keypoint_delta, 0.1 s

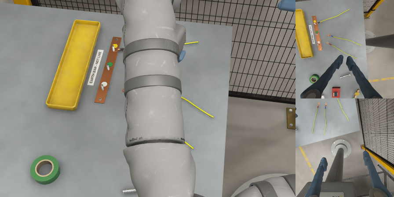R 268 513 613, 0 100 0, 25 0 97, 124. L 11 623 469, 8 99 14, 90 -1 -44, 12. Camera 807, -2 83 55, 100 2 0

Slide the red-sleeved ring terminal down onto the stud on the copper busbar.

R500500500500500500500500500 L479550523483496533476496503
